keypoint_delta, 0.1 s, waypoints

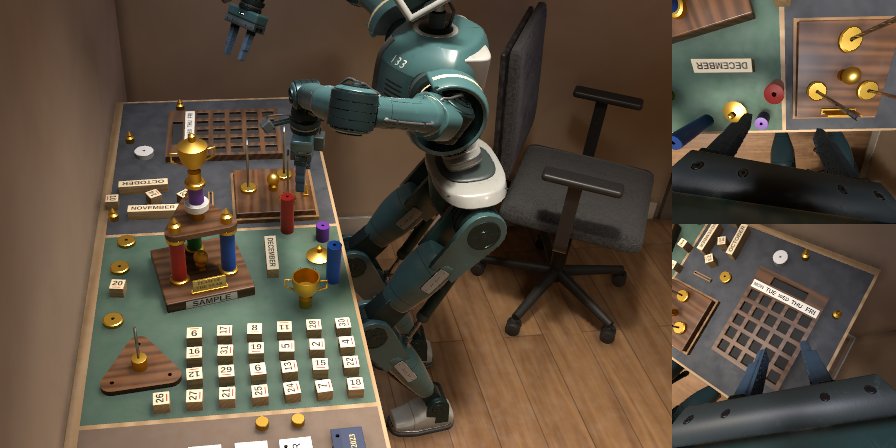R -236 997 2080, -32 88 -36, -75 0 66, 44. L -33 1054 1579, -1 100 0, 11 0 99, 86. Base. Camera 1202, 2 60 80, 100 -4 0

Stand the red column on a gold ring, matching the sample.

R499499500501501500501500499 L511493425513501495482499501 B500500500
